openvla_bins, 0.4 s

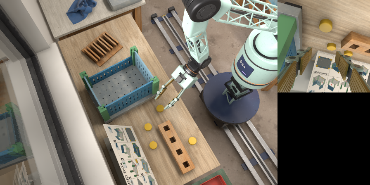R 147 52 1515, -57 70 44, 63 71 -32, 70. Camera 1545, -3 -40 -92

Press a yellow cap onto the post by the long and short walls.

135 132 159 127 127 128 102
